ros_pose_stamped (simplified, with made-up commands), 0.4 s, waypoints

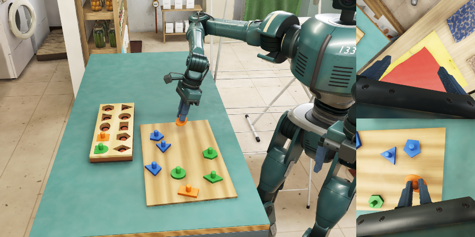R 382 -356 87, 24 -11 -96, -40 -92 1, 15. L 479 254 240, 0 0 -100, 0 100 0, 110. Base. Camera 1133 421 755, -58 -62 -53, -73 69 0
right_pose: {position: {x: 0.3820, y: -0.3563, z: 0.0865}, orientation: {x: 0.971, y: -0.200, z: 0.129, w: 0.031}}
right_gripper: {position: 0.0149}
left_pose: {position: {x: 0.4794, y: 0.2540, z: 0.2397}, orientation: {x: -0.001, y: 1.000, z: 0.000, w: 0.000}}
left_gripper: {position: 0.1100}
base: {forward: 0.0000, left: 0.0000, turn_left: 0.000}

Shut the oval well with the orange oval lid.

right_pose: {position: {x: 0.4855, y: -0.4583, z: 0.0982}, orientation: {x: 0.987, y: -0.098, z: 0.129, w: 0.018}}
right_gripper: {position: 0.0117}
left_pose: {position: {x: 0.4795, y: 0.2539, z: 0.2396}, orientation: {x: -0.001, y: 1.000, z: 0.000, w: 0.000}}
base: {forward: 0.0001, left: 0.0000, turn_left: 0.000}
